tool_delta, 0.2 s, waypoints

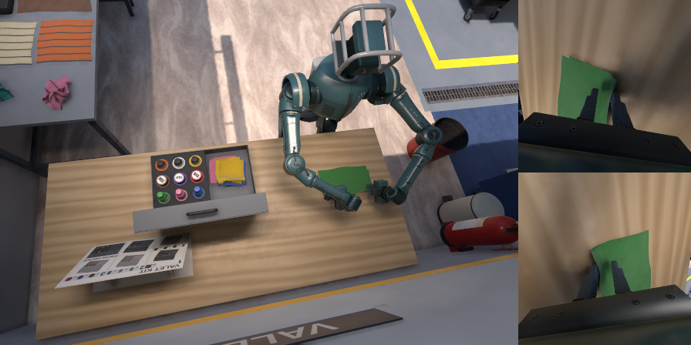R 498 1253 319, -6 91 42, -15 -42 89, 24. L 703 1253 352, -7 91 41, 15 42 -90, 24. Base. Camera 1287, 9 94 32, 99 -10 0

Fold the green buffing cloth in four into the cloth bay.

R499505481503500503500 L499498481497500503500 B500500500
